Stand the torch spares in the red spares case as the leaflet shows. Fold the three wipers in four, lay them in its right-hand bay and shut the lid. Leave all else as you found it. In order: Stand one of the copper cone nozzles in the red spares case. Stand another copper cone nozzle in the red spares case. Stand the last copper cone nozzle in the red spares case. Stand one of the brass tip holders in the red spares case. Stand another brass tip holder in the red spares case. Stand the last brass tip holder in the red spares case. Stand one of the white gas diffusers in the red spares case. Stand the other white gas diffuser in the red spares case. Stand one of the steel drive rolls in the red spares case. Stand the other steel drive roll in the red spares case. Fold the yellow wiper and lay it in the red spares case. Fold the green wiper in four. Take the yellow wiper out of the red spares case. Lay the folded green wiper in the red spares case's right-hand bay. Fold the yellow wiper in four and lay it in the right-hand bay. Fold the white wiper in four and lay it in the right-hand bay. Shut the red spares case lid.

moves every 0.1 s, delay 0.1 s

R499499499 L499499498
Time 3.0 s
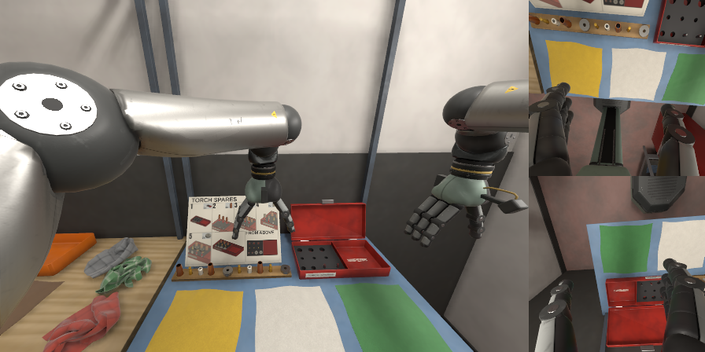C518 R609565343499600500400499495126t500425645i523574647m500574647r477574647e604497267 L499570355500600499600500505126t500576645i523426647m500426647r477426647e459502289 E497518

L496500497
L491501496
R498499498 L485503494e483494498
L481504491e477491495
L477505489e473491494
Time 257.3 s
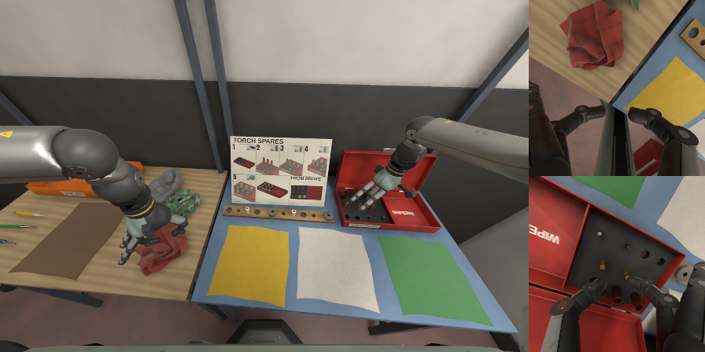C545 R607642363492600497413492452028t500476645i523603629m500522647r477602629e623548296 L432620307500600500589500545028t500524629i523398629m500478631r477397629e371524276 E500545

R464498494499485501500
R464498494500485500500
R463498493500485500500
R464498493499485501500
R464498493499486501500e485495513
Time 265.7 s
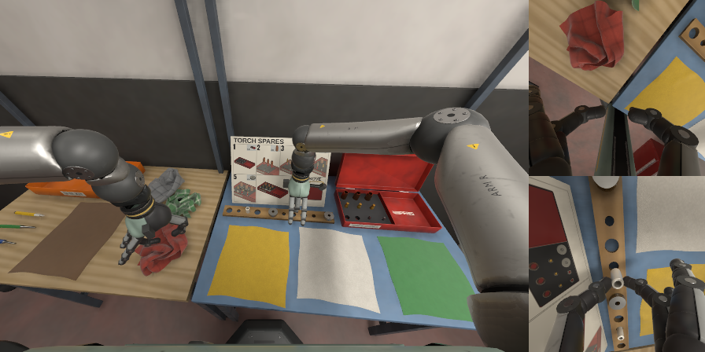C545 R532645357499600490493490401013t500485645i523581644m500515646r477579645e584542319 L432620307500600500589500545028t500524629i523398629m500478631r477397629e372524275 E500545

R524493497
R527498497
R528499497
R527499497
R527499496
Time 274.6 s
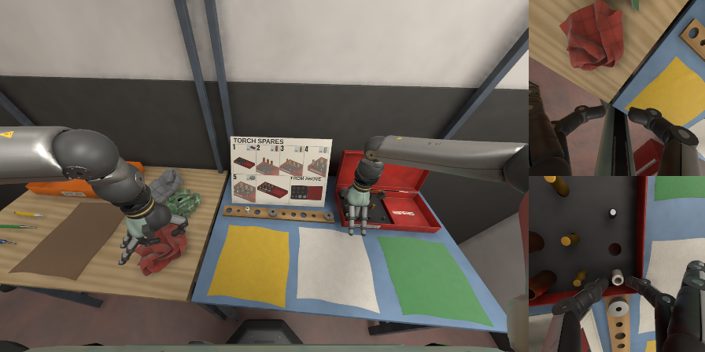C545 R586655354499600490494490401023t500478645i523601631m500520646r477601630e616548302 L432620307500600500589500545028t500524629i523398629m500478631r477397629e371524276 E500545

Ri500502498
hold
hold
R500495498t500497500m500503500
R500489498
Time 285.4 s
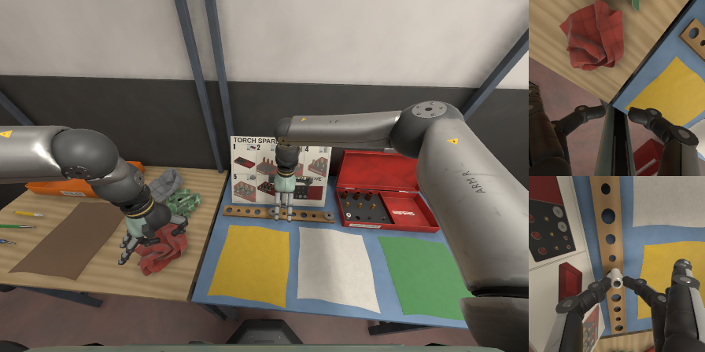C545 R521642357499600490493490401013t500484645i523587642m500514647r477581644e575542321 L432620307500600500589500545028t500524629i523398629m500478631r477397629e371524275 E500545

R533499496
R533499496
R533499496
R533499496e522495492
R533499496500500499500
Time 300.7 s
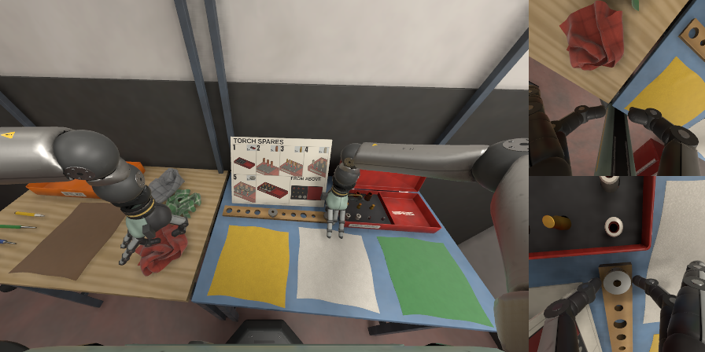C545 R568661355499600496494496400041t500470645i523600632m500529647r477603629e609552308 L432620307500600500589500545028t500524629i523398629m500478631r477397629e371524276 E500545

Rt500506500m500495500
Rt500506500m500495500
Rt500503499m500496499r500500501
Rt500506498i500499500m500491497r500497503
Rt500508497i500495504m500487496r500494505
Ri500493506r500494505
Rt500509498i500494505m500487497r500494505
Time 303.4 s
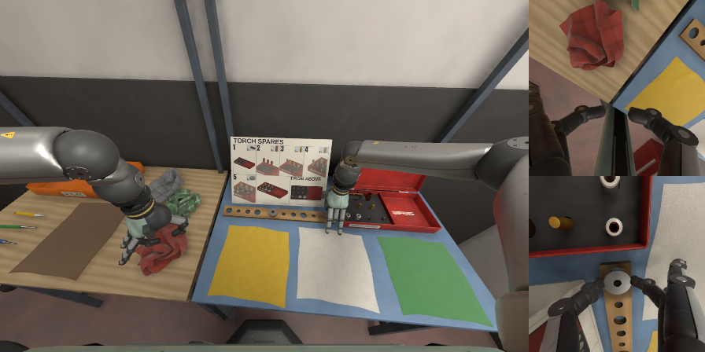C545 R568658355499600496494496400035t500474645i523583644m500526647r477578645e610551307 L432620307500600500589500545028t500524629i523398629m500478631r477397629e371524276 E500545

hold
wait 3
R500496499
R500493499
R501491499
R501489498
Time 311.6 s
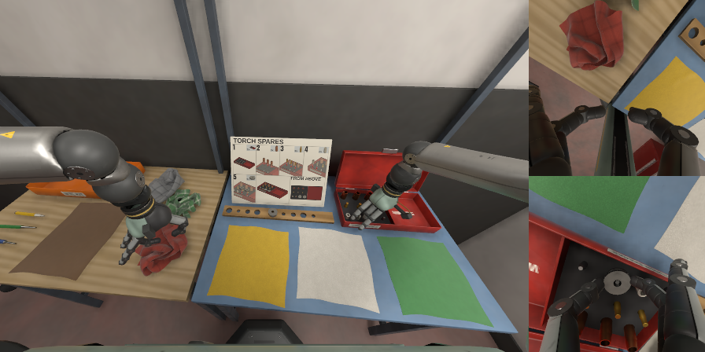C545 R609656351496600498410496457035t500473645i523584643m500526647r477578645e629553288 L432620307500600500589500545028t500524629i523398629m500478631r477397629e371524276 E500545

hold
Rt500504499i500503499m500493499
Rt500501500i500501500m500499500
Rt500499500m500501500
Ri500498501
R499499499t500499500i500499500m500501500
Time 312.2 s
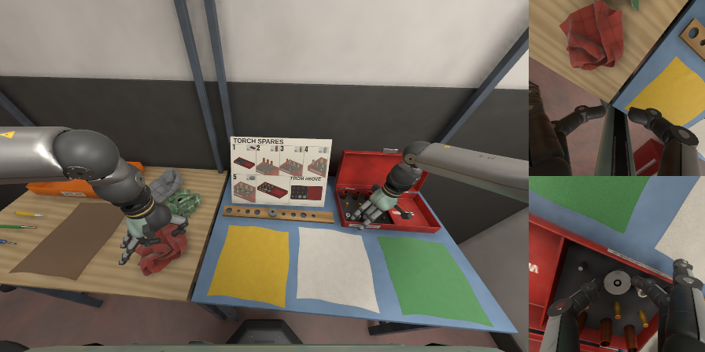C545 R609656351496600498410496457038t500472645i523585643m500528647r477578645e629553288 L432620307500600500589500545028t500524629i523398629m500478631r477397629e371524276 E500545

Rt500497500i500504498m500502500r500506497
Rt500496500i500512492m500503500r500514492
Ri500513491r500519489
Rr500515490
Ri500509493r500512491
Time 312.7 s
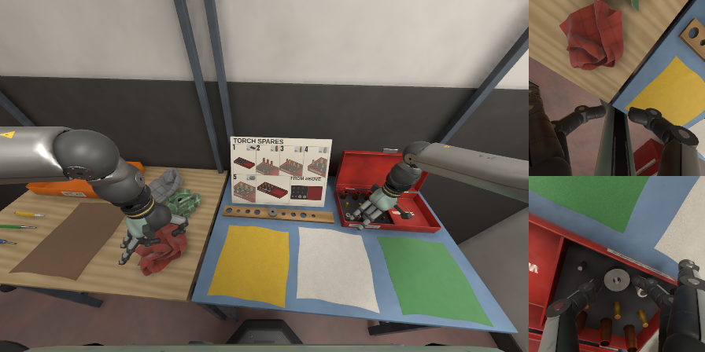C545 R608656351496600498410496457043t500469645i523594636m500530647r477593637e629553288 L432620307500600500589500545028t500524629i523398629m500478631r477397629e371524276 E500545

Ri500507494
Rr500505496
Ri500502498
Ri500504497
Ri500503497
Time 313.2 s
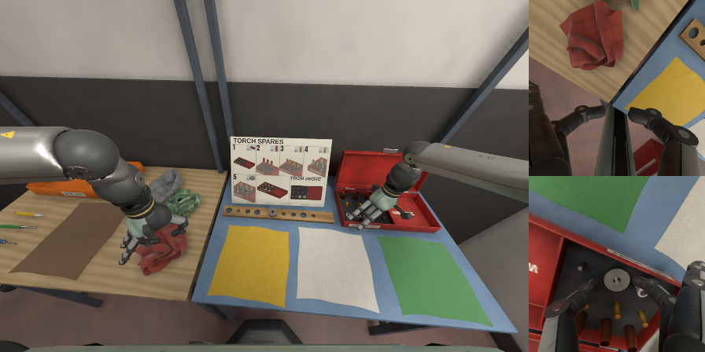C545 R608656351496600498410496457044t500469645i523599632m500530647r477602629e629553288 L432620307500600500589500545028t500524629i523398629m500478631r477397629e371524276 E500545

Ri500503497
hold
hold
R500494499
R499489499
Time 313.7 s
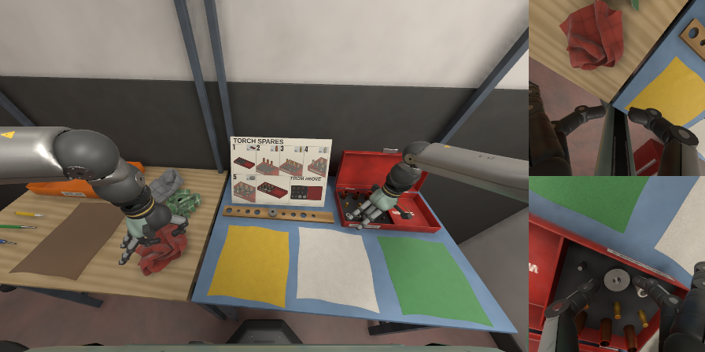C545 R608655351496600498410496457044t500469645i523603629m500530647r477602629e630552288 L432620307500600500589500545028t500524629i523398629m500478631r477397629e371524276 E500545

R497483499
R495480499
R489484500500497500500
R482490501499493500500
R471495502499489499500e488494516
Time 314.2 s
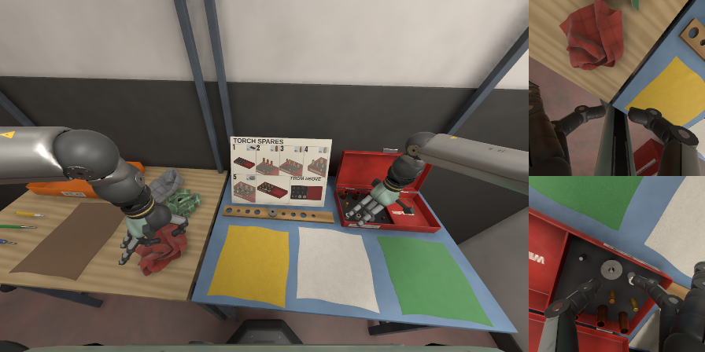C545 R604647352496600498412495452044t500469645i523603629m500530647r477602629e629550289 L432620307500600500589500545028t500524629i523398629m500478631r477397629e371524276 E500545

R462497503499486499500e481494522
R457499503499485499500
R457499503499485499500
R456497503499484499500
R457498503499485499500
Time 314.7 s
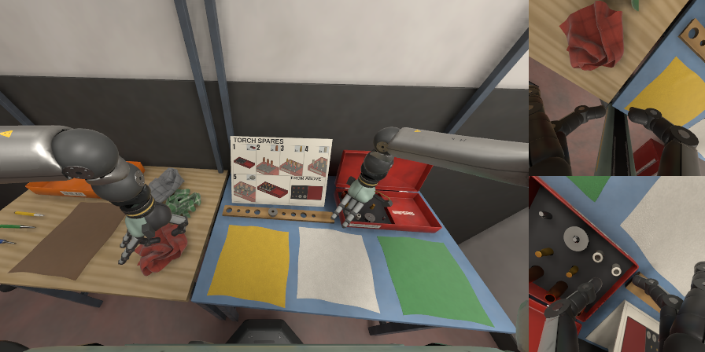C545 R582646353500600495429496430044t500469645i523603629m500530647r477602629e619547300 L432620307500600500589500545028t500524629i523398629m500478631r477397629e371524276 E500545

R456499503499485499500
R456499503498484499500e465492526
R457499503499485499500e461487525
R457499504499486499500e462491522
R457500503499487499500e464498519
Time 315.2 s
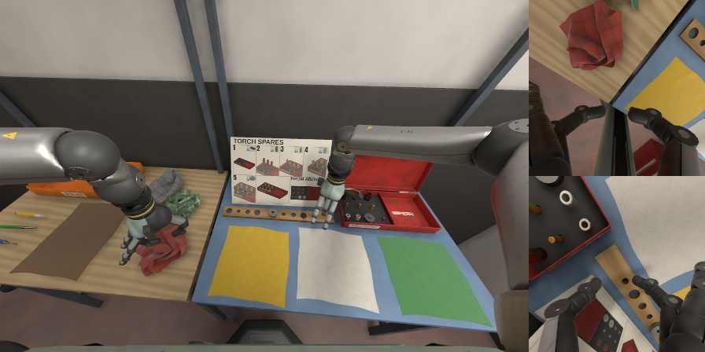C545 R558647355504600493451496413044t500469645i523603629m500530647r477602629e601544312 L432621307500600500589500545028t500524629i523398629m500478631r477397629e371524276 E500545

R456499502500487498500
R457500502500488498500
R456500502500489499500
R456500502500489499500
R457500502500488498500
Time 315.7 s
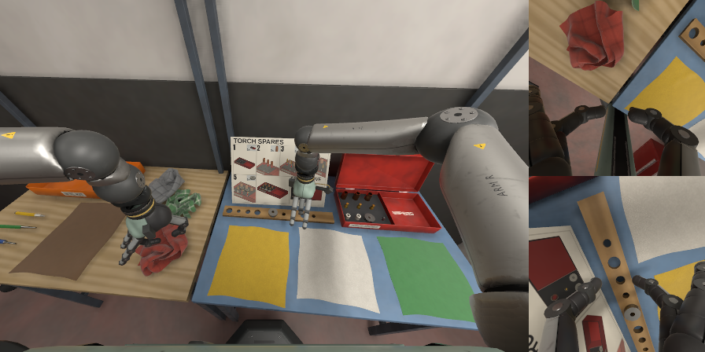C545 R534647357509599494472496404044t500469645i523603629m500530647r477602629e580544320 L432620307500600500589500545028t500524629i523398629m500478631r477397629e371524276 E500545

R457501502499488498500
R460501502499489499500
R466501502500490499500
R473502501501492499500
R481508500501495499500
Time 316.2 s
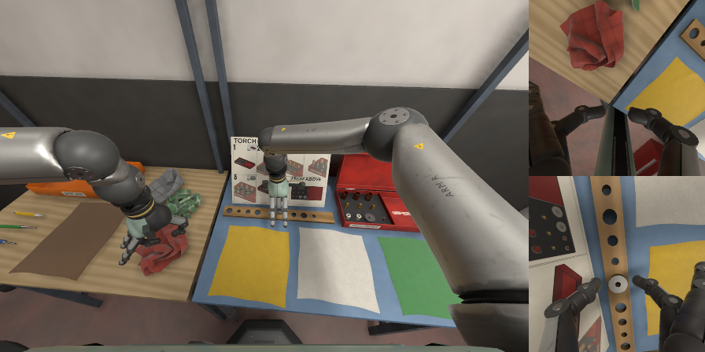C545 R513648358513599495492496400044t500469645i523603629m500530647r477602629e558546322 L432620307500600500589500545028t500524629i523398629m500478631r477397629e372524276 E500545

R487513500500498500500
R492513500
R496510500
R498505499
R500501498
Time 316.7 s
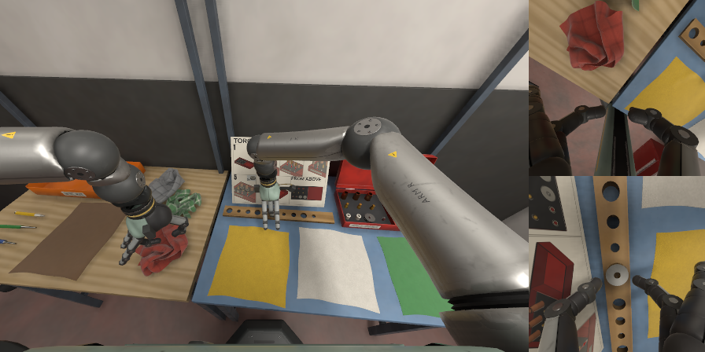C545 R508654359514599494494495400044t500469645i523603629m500530647r477602629e551551322 L433620307500600500589500545028t500524629i523398629m500478631r477397629e372524276 E500545

hold
hold
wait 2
R502499499
R503499499
hold
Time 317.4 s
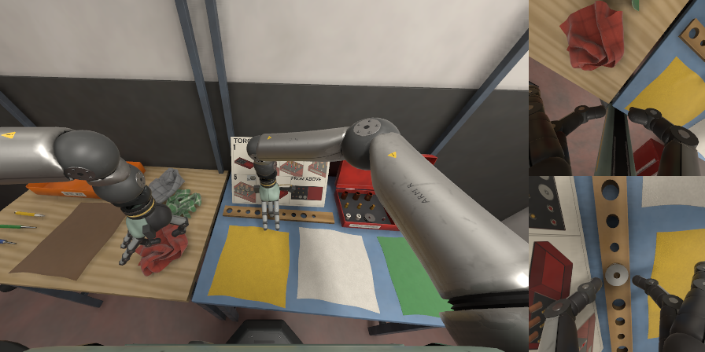C545 R509654359513599495493495400044t500469645i523603629m500530647r477602629e552551322 L432620307500600500589500545028t500524629i523398629m500478631r477397629e372524276 E500545

hold
hold
R501500499t500498500m500502500
R501501499e496498500
R501503499e497500501
R501503498
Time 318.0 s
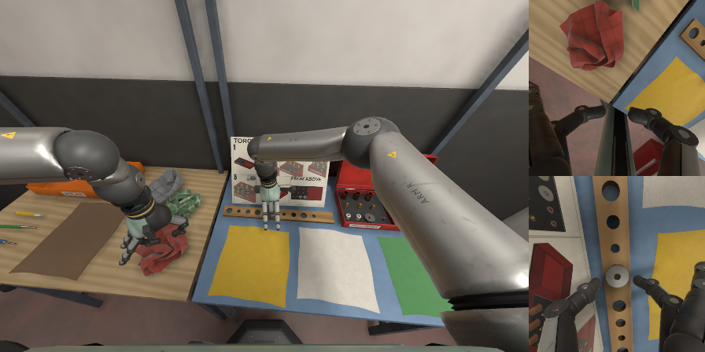C545 R509655359513599495494496400047t500467645i523603629m500532647r477602629e551550322 L432620307500600500589500545028t500524629i523398629m500478631r477397629e372524276 E500545

R502504498
R502504499
R501504499
R501503498
R501503498
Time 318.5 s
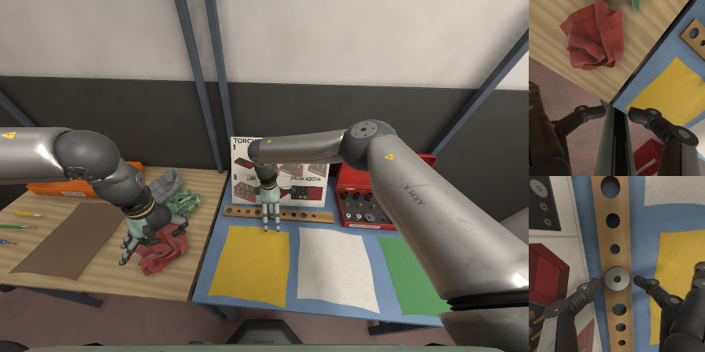C545 R509658358514599495494495400047t500467645i523603629m500532647r477602629e551552322 L432620307500600500589500545028t500524629i523398629m500478631r477397629e372524276 E500545

R501504499
R501504499
R501504499
R501503499
R501502499
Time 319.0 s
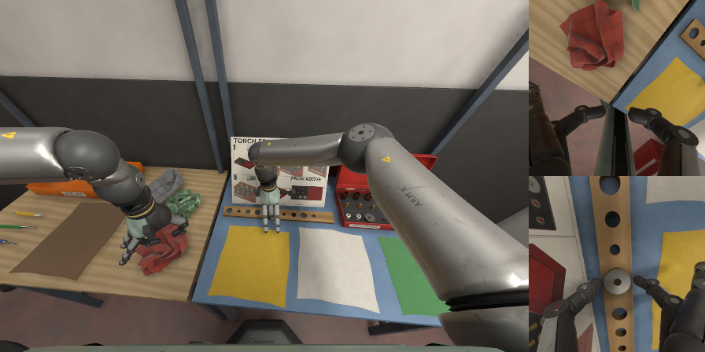C545 R509660359514599495493495400047t500467645i523603629m500532647r477602629e551554322 L432620307500600500589500545028t500524629i523398629m500478631r477397629e372524276 E500545

hold
R501500499
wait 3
Rt500504500m500496500
Rt500506500m500494500
hold
Rt500506500m500494500
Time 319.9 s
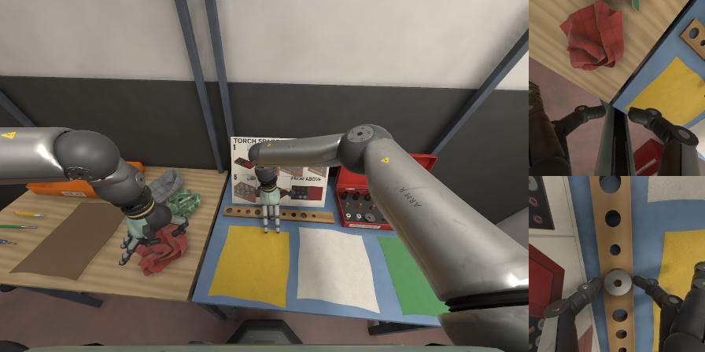C545 R509661359513599495494495400041t500470645i523603629m500529647r477602629e551554322 L432620307500600500589500545028t500524629i523398629m500478631r477397629e372524276 E500545

Rt500506500m500499500
Rt500503499m500497499
Rt500505498i500497503m500491497r500498501
R501500498t500506498i500494505m500487497r500494505
Rm500488497r500494505
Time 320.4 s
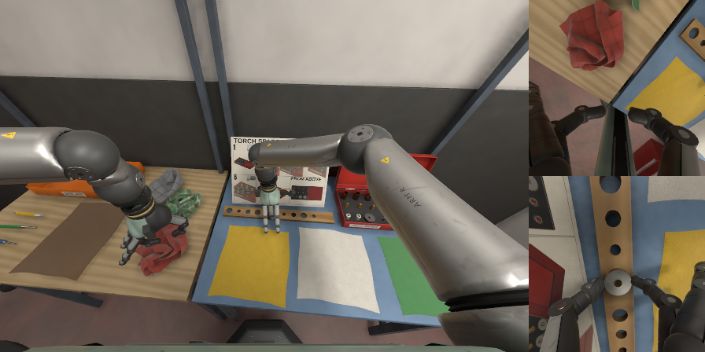C545 R509661359513599495494495400035t500473645i523602630m500526646r477601631e551554322 L432620307500600500589500545028t500524629i523398629m500478631r477397629e372524276 E500545

Rt500507498i500494505r500494505
Ri500494505r500494505
Ri500493505r500493505
Ri500493505r500493505
hold
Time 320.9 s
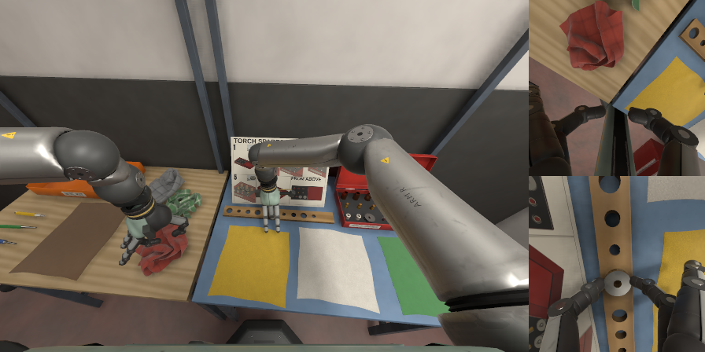C545 R509661359513599495494495400034t500474645i523592638m500526646r477592638e551554322 L432620307500600500589500545028t500524629i523398629m500478631r477397629e372524276 E500545

Ri500494504r500495503
hold
hold
Rr500498501
Rr500497501
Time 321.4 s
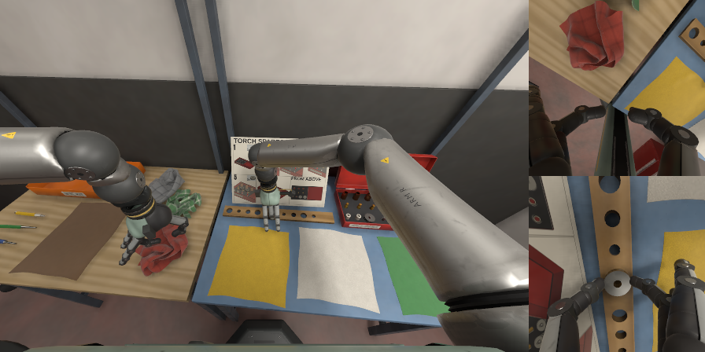C545 R509661359513599495494495400034t500474645i523585642m500526646r477583643e551554322 L432620307500600500589500545028t500524629i523398629m500478631r477397629e372524276 E500545

hold
Rr500497501
R501498499r500496502
R501497499
R501495499r500496502
R501495499
R501495499
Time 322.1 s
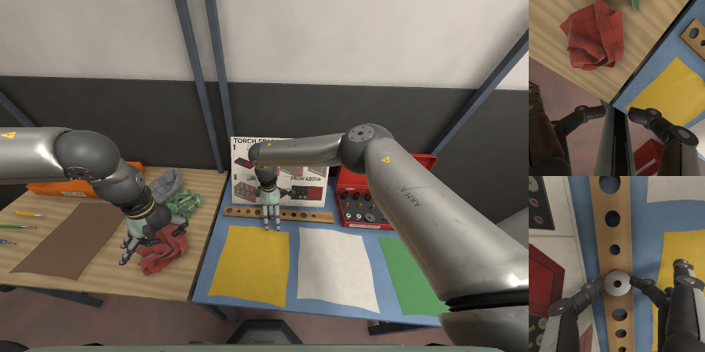C545 R509660359513599495494495400034t500474645i523585642m500526646r477579645e551553322 L432620307500600500589500545028t500524629i523398629m500478631r477397629e372524276 E500545

R501495499
R501495499
hold
hold
hold
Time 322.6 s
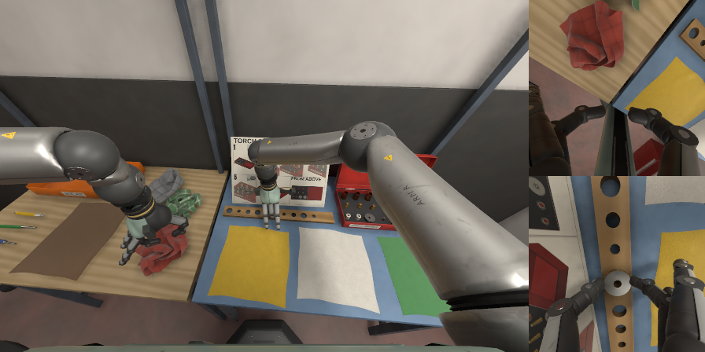C545 R509658359513599495494496400034t500474645i523585642m500526646r477578645e551552322 L432620307500600500589500545028t500524629i523398629m500478631r477397629e372524276 E500545

R501496499
R501492499
R501489499
R502487498
R502484498
R503482499
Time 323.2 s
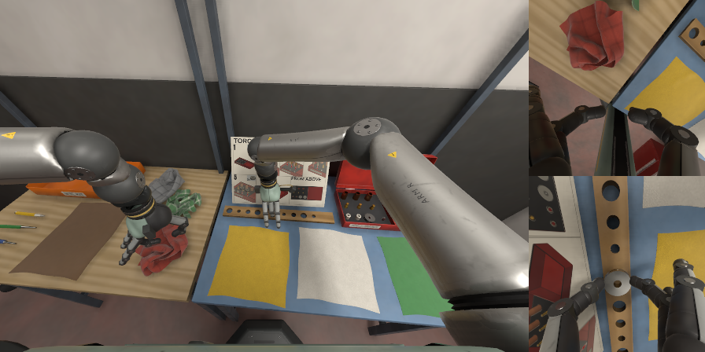C545 R509653358514599495493496400034t500474645i523585642m500526646r477578645e553549322 L432620307500600500589500545028t500524629i523398629m500478631r477397629e372524276 E500545

R508483498500501500500
R516487497500503500500
R524493498500504500500
R528497498500505501500
R531498497500506501500
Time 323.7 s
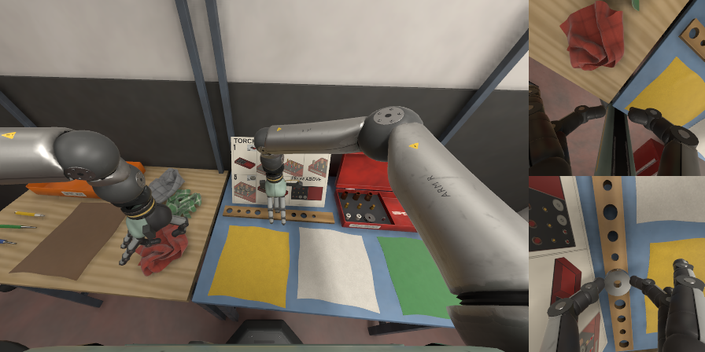C545 R517647358513599494489496401034t500474645i523585642m500526646r477578645e563545322 L433620307500600500589500545028t500524629i523398629m500478631r477397629e372524276 E500545

R532499497500505500500
R533499496500505500500
R534499496499506500500e525498496
R534499497499506500500e524496495
R534499497500506500500
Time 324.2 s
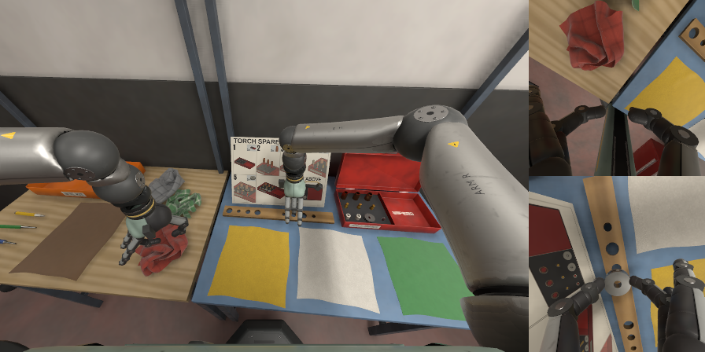C545 R534647357512599493478495403033t500474645i523585642m500525646r477578645e578543320 L432620307500600500589500545028t500524629i523398629m500478631r477397629e371524276 E500545

R534499497500506500500
R534499497500506500500
R534499497500505500500
R533499497500505500500
R533499496500506500500
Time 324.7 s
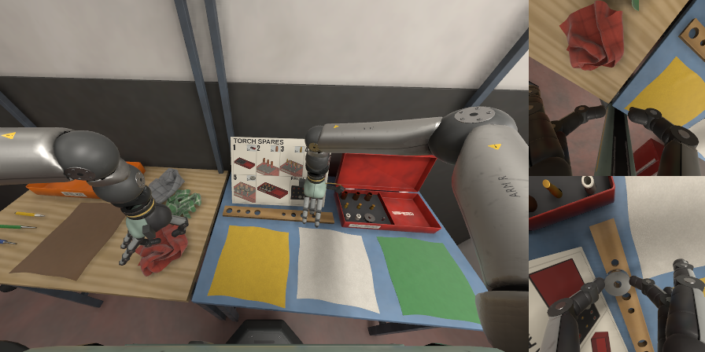C545 R552647357511599492468495405033t500474645i523585642m500525646r477578645e593543316 L432621307500600500589500545028t500524629i523398629m500478631r477397629e371524276 E500545

R534499496500506500500
R533499497500506500500
R533499497500506500500
R533499497500506500500e515498491
R534499497500506500500
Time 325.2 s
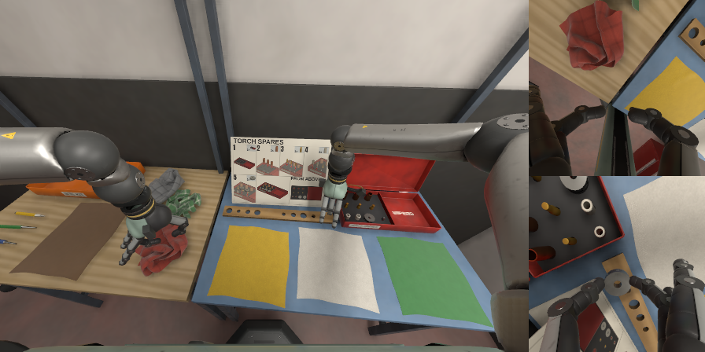C545 R570647355509599490457495410033t500474645i523585642m500525646r477578645e605543310 L432620307500600500589500545028t500524629i523398629m500478631r477397629e371524276 E500545

R533499497500505500500
R533499497500505500500
R533499497500506500500
R533499497500506500500
R533499497501506499500
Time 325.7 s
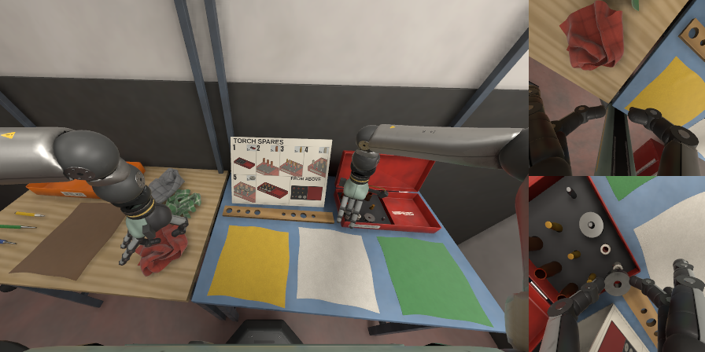C545 R588647355508599489448495415033t500474645i523585642m500525646r477578645e614543303 L432620307500600500589500545028t500524629i523398629m500478631r477397629e371524276 E500545

R532498497501506499500
R530498497500505500500
R529499497500505500500
R527499497500504500500
R524499497500504500500e504499496
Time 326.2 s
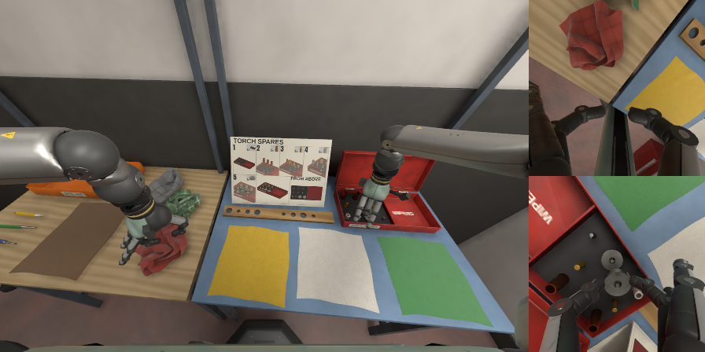C545 R605647354507599489439495421033t500474645i523585642m500525646r477578645e620544298 L432620307500600500589500545028t500524629i523398629m500478631r477397629e371524276 E500545

R521499498500504500500
R518498499500504500500
R515499498500503500500
R512499498
R508501498500501499500
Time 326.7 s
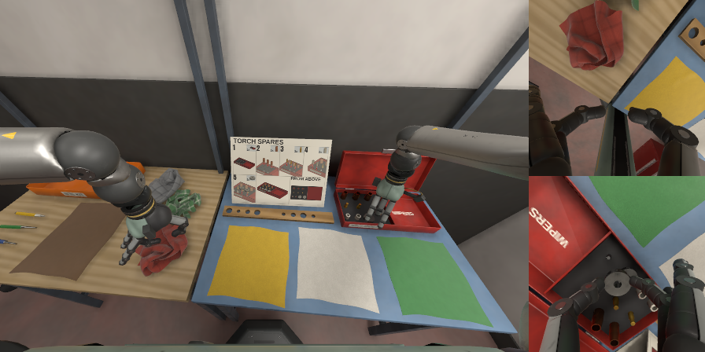C545 R616647353506599488434495425033t500474645i523585642m500525646r477578645e622544296 L432620307500600500589500545028t500524629i523398629m500478631r477397629e371524276 E500545

R504502498
R501501499
R500500499501500500500
R499499499
hold
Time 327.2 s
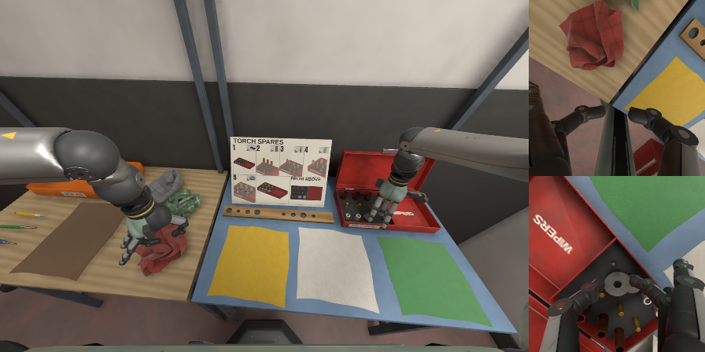C545 R618649353506599488434495425033t500474645i523585642m500525646r477578645e623545295 L432620307500600500589500545028t500524629i523398629m500478631r477397629e371524276 E500545

hold
hold
R498498499
hold
R498499499
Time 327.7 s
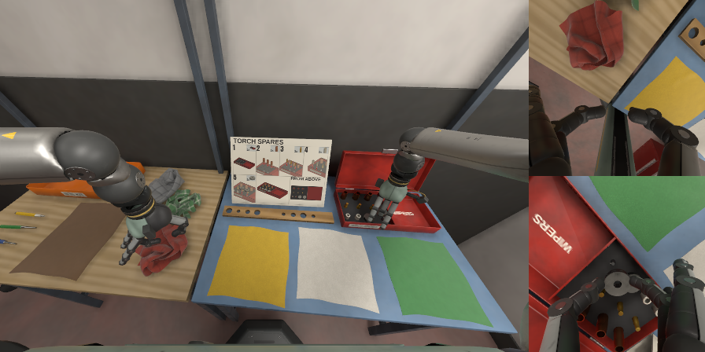C545 R617648353506599488434495425033t500474645i523585642m500525646r477578645e622545296 L432620307500600500589500545028t500524629i523398629m500478631r477397629e371524276 E500545

hold
hold
hold
R501499498
R504499497
R506500495
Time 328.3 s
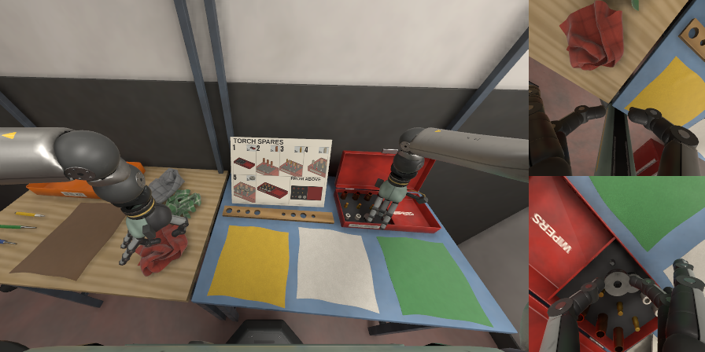C545 R618649353506599488434495425033t500474645i523585642m500525646r477578645e623545295 L432620307500600500589500545028t500524629i523398629m500478631r477397629e371524276 E500545

R507501494
R508502494
R508502495
R506503495
R504505496
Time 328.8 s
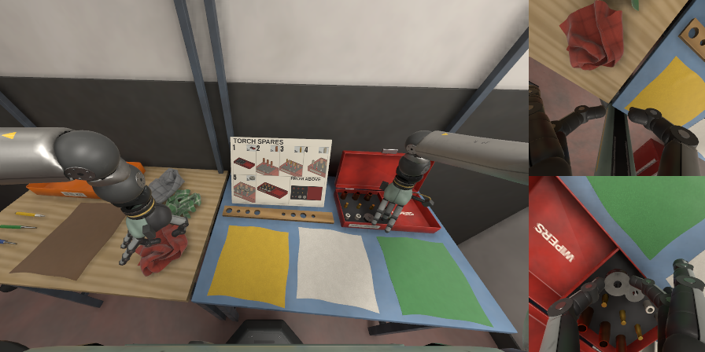C545 R622650351506599489434495425033t500474645i523585642m500525646r477578645e625546293 L432620307500600500589500545028t500524629i523398629m500478631r477397629e371524276 E500545

R502506497
R501504498
hold
hold
R499499499
